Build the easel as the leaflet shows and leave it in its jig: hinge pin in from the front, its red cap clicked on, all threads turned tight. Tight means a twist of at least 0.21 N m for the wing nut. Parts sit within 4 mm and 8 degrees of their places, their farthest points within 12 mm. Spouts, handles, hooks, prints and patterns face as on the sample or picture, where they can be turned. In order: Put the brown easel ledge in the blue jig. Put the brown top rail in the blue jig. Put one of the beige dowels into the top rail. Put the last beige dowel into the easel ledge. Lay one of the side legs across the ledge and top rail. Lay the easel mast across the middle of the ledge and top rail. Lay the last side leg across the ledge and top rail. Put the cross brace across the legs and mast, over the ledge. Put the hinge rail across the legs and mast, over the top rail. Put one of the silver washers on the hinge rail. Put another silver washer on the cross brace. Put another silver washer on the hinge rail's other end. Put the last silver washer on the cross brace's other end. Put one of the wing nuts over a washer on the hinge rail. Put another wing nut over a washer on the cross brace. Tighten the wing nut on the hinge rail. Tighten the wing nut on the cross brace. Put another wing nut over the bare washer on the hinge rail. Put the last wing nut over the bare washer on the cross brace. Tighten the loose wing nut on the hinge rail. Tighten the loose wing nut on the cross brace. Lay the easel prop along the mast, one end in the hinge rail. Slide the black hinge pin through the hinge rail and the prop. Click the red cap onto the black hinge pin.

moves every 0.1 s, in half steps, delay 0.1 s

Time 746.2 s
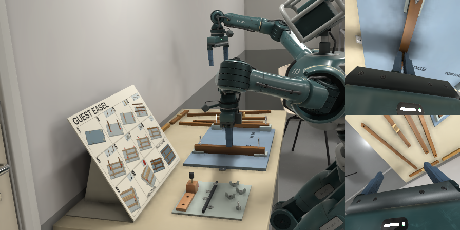C514 R553568740500600500434500425110e625533733 L545624603500600501530500595006e541548532

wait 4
L498520499
L498514499
L498508499
L498504499
hold
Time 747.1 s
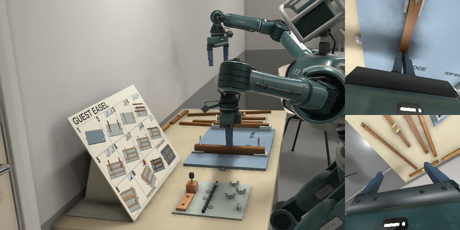C514 R553568740500600500434500425110e625534733 L545624603500600500530500595006e541548531

L498502499500500500510
hold
hold
hold
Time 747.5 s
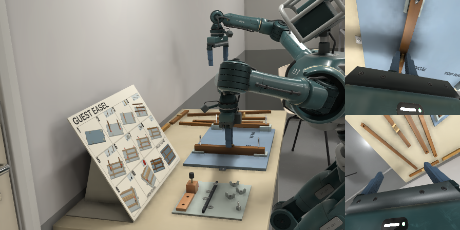C514 R553568740500600500434500425110e625533733 L545624603500600501530499595016e541548531

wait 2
L500490500
L500478500499500497505
L496464500496500490500
L492458503493500480500
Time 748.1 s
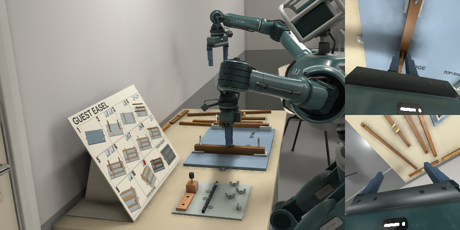C514 R553568740500600500434500425110e625533733 L545621603502600500530500595021e541547531

L490462504492502473500
L489474506489502468500
L489480506488502465500
L490482504488502465500
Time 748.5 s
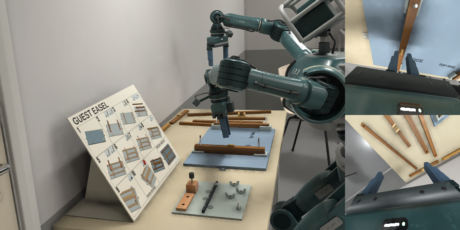C514 R553568740500600500434500425110e625533733 L543613604523597493531500595021e539548536

L495492502488502467500e486512533
L500506500490500472500e488514530
L507516499494500483500
L510522496
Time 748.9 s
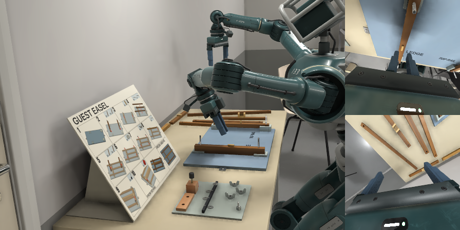C514 R553568740500600500434500425110e625533733 L542613604544589486531500595021e537551541

L508516497
hold
hold
hold
hold
